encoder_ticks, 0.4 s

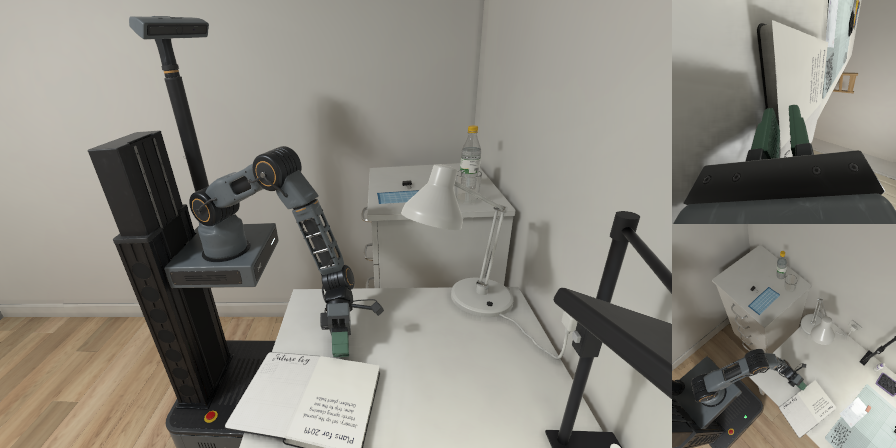R joints 26 57 102 73 -51 66, 466 -350 775, 7 -86 -51, 5 -50 86, 16. Torso joints 468. Camera 579 -1004 1435, -13 89 -43, 99 10 -9
2339,2699,3208,2879,1467,2803,16,468

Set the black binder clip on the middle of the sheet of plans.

2318,2669,3232,2904,1461,2795,16,468
